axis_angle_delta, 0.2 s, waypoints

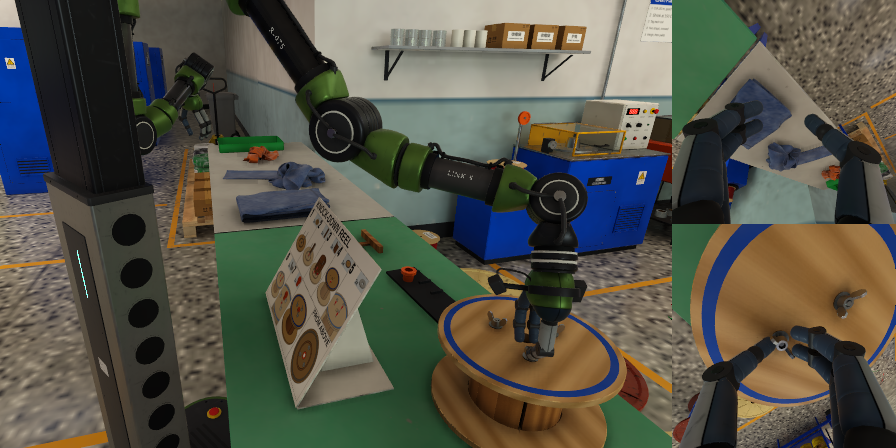R 218 -773 969, 19 13 -97, 81 55 23, 16, tips 0 -18 146, 12 16 147, -12 16 147. L 365 421 1157, 21 15 -97, -20 97 11, 46, tips 0 32 146, 12 -31 146, -12 -31 146. Base. Camera -415 -905 1385, 70 61 -36, 66 -75 1

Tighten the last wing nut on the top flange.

right position: 0.3 0.1 0.0; rotation: 0.00 0.02 -1.00 39.5; gripper: 1.5; thumb: 0.0 0.2 -0.1; index: 0.0 -0.1 0.0; middle: 0.0 0.0 0.0
left position: 0.0 0.0 0.0; gripper: 4.6; index: 0.0 0.0 0.0; middle: 0.0 0.0 0.0
base: 0.0 0.0 0.0
